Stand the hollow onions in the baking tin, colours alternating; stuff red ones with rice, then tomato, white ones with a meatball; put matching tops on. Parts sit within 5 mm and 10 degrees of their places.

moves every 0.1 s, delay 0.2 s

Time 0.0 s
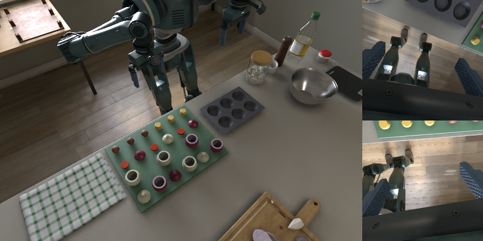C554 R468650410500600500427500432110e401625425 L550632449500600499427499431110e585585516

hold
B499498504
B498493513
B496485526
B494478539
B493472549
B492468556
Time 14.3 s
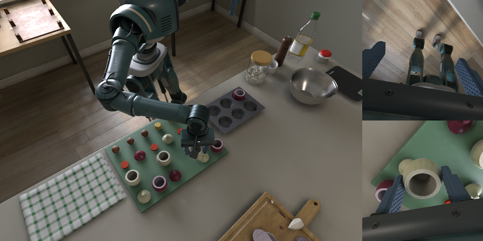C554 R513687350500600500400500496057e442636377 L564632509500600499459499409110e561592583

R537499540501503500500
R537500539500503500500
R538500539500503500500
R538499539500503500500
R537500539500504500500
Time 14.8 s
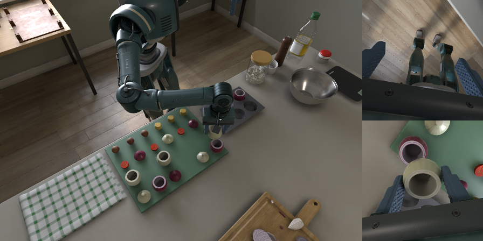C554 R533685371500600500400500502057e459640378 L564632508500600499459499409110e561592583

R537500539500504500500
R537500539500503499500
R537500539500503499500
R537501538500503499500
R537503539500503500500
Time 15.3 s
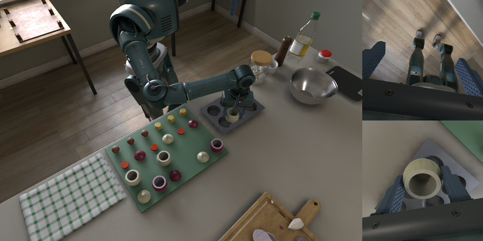C554 R553685391500600500400500508057e480643384 L564632508500600499459499409110e561592583

R538506539500503500500
R537510537500503500500
R532516533500503499500
R527520528500503499500
R517522518500503499500
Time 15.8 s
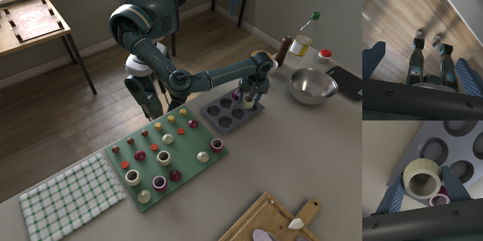C554 R573688410499600500401499514057e500643398 L564632509500600499459499409110e561592583

R509519509500503499500
R503511502
R501504501500501500500
hold
hold
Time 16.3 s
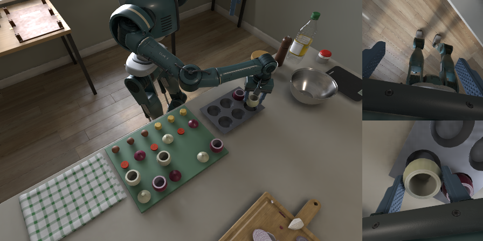C554 R582697419501600500402501519057e507646406 L564632508500600499459499409110e561592583

R499509500
R498518500
R498520500
R500514500
R500508500
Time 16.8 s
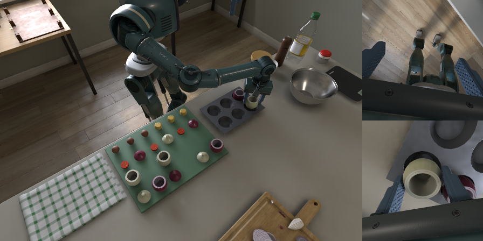C554 R581701419500600500402500519057e507647407 L564632509500600499459499409110e561592583

R500503500500500500510
R500500500500500500508
hold
hold
hold
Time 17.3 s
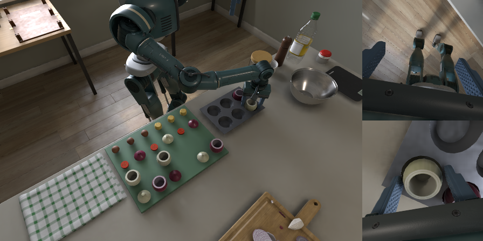C554 R581705419500600500402500519067e507649407 L564632509500600499459499409110e561592583

hold
R500486500
R497472497
R487468484500498500500
R475475469500496500505
R468484459500495500500
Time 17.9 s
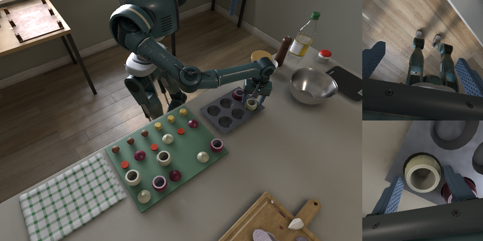C554 R581699419500600500402500519065e507647406 L564632509500600499459499409110e561592583

R465491456501495501500
R464497456501495501500
R464499455500495500500
R465500455500495500500
R465500456500495501500
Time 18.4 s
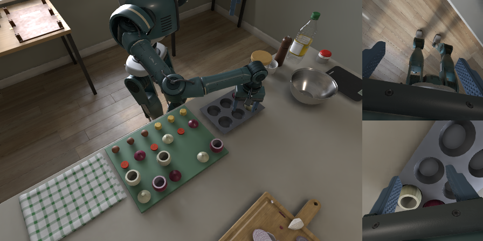C554 R565691399500600500401500511070e490644390 L564632509500600499459499409110e561592583

R465501455500495501500
R466501456500495500500
R467502458500495500500
R470503461500495500500
R477504469500495500500
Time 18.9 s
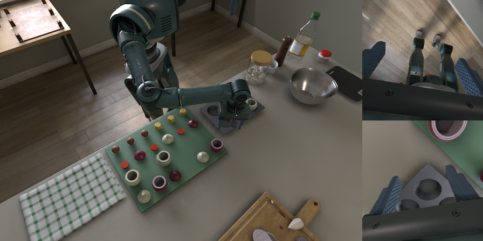C554 R545691376500600500400500502070e470642381 L564632509500600499459499409110e561592583

R484505480500495500500
R492504490
hold
hold
hold
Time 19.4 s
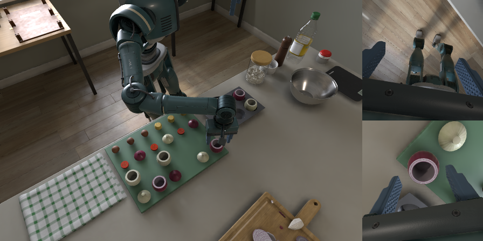C554 R534693362500600500400500494070e460641378 L564632508500600499459499409110e561592583

hold
R500507500
R500515501
R500519501
R500517501
R500514500
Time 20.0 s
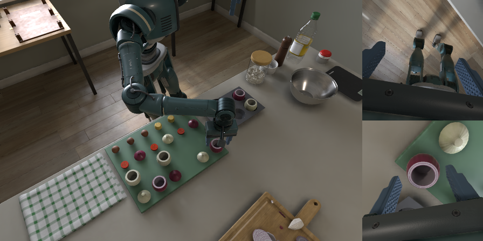C554 R534697363500600500400500494070e460642378 L564632509500600499459499409110e561592583

R500510500
hold
R500501500
R500500500500500500484
hold
